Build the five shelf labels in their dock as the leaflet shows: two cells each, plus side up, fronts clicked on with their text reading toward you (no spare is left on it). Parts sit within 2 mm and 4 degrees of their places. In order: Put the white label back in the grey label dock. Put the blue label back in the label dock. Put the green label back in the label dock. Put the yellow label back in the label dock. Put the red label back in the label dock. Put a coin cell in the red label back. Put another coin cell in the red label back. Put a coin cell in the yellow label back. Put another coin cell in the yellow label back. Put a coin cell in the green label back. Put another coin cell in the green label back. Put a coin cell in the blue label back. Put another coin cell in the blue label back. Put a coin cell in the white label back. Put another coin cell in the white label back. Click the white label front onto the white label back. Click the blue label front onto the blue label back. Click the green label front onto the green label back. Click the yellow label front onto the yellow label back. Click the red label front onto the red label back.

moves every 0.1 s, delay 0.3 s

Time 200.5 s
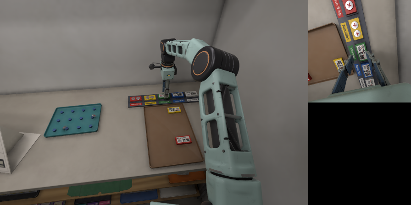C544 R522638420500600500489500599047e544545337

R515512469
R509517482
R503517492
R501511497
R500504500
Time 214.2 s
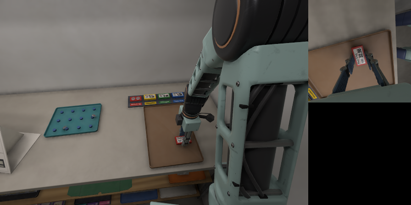C544 R539649348500600500512500401039e533507298

R500488501
R498476503
R488471512
R477474524
R470483534
R466492538
R465499539500500500500
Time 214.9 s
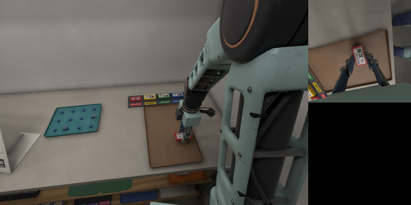C544 R537641351499600501512501401039e532504293

R464500540
R464500540
R464500540
R464500540
R464500540
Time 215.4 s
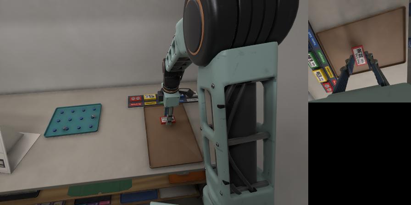C544 R519636371501600499512499401039e524511303

R465500540501501501500
R464501540
R465501539
R465500539
R467501538
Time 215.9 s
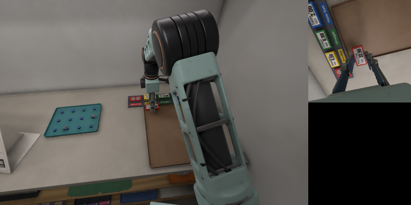C544 R499636393500600499511499401039e514524317

R468504537
R474510530
R482516521
R491514512
R497509505
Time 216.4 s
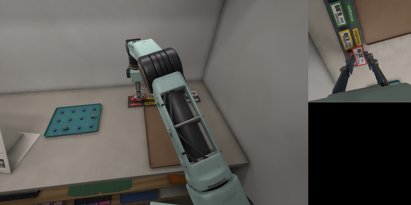C544 R481636414500600499511499401039e506548332

R500504501
hold
hold
hold
hold
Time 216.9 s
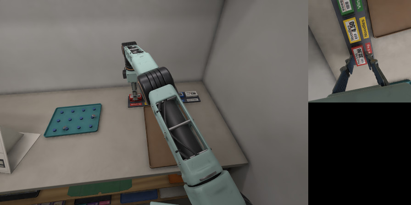C544 R476643420500600500511500401039e504562337

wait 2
R500503500
R500505500
R500506500
R499505501
R499504501
R500503500
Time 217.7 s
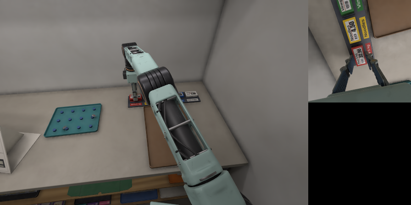C544 R476644419500600500511500401039e504562337

R501505500
R500506500
R500509500
R500513500
R500516500
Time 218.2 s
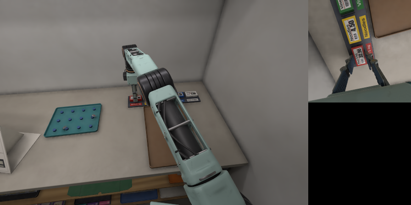C544 R476646420500600500511500401039e504563337

R500519500
R500519500
R500520500
hold
hold
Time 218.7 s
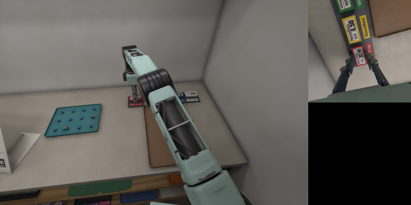C544 R475646421500600501511501401039e504564338

R500515500
R500510500
R500506500
R500503500
R500502500
R500501500
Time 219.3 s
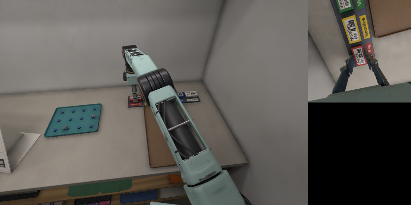C544 R475646420499600501511501401039e504563338

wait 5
R500501500500500500510
R500501500500500500508
hold
hold
R501494500
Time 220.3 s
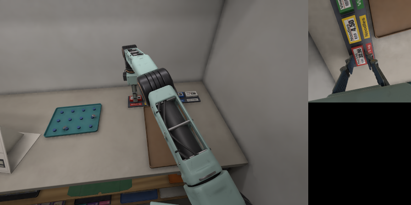C544 R476646420500600500511500401039e504563337

R501485500
R501473496
R501464490
R501461481500500499540
R503464473499500499540
